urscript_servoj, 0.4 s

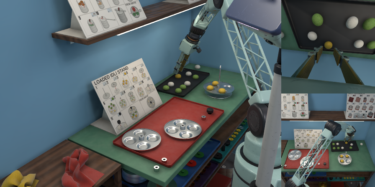R joints 46 47 81 25 38 -61, 786 -654 890, 38 -2 -92, 5 100 0, 52. Torso joints 14. Camera -175 1226 1715, 51 -74 -43, -83 -56 -2
servoj([0.8023, 0.8126, 1.4190, 0.4395, 0.6654, -1.0627])
rq_move(179)
set_torso([0.014])

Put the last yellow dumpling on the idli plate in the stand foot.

servoj([0.8026, 0.8229, 1.4321, 0.4599, 0.6364, -1.0857])
